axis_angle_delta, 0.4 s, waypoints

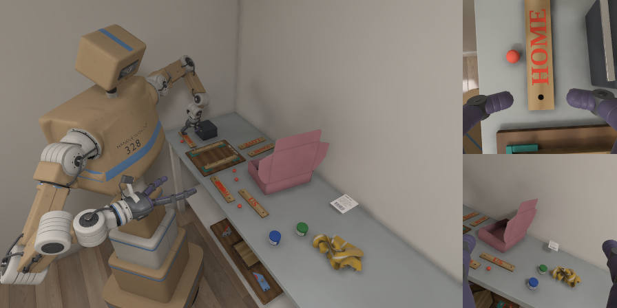R 370 -261 486, 51 86 -7, 83 -46 33, 126, tips 0 -74 146, 0 74 147. L 51 559 91, -30 28 -91, 69 73 0, 49, tips 0 33 131, 0 -32 131. Base. Camera 655 -760 1030, -20 77 -61, 96 27 3

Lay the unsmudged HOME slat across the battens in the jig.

right position: 0.0 0.0 0.0; rotation: 0.16 -0.99 0.02 0.1
left position: -1.4 1.3 -8.9; rotation: 0.16 -0.74 0.65 0.1; gripper: 4.8; thumb: 0.0 0.0 0.1; index: 0.0 0.0 0.0
base: 0.0 0.0 0.0
